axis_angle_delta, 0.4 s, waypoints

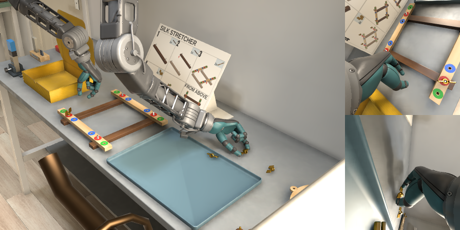R 325 -470 812, 23 -81 -55, 96 27 1, 21, tips 15 22 124, 15 71 125, 7 44 68, -10 41 60. L -8 79 862, -40 15 -90, -85 31 43, 10, tips 15 -29 124, 16 -64 125, 6 -43 74, -10 -40 66. Base. Camera -451 -1297 1599, 45 74 -51, 85 -52 0

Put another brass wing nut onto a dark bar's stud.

right position: -3.3 1.0 3.2; rotation: 0.95 0.17 0.25 13.9; gripper: 0.6; thumb: 0.0 0.3 -0.1; index: 0.0 -0.3 -0.1; middle: 0.0 0.0 0.0; ring: 0.0 0.0 0.1
left position: 0.0 0.0 0.0; gripper: 1.0; thumb: 0.0 0.0 0.0; index: 0.0 0.0 0.0; middle: 0.0 0.0 0.0; ring: 0.1 0.0 0.0
